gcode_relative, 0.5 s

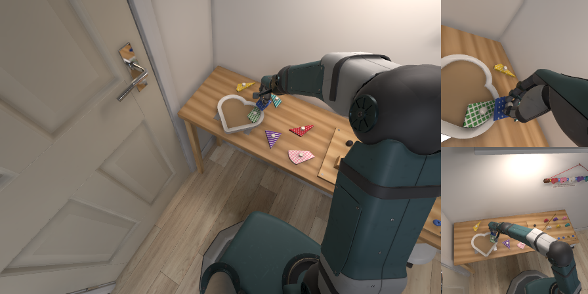R 516 387 82, 1 -2 -100, 76 64 -1, 7, tips 15 34 124, 24 55 126, 7 57 126. Camera -9 211 689, 37 28 -89, 59 -80 0

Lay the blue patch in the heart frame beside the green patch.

G91 G1 X-27.3 Y42.9 Z-27.4 A-0.4 B-0.2 C5.1 S0.0
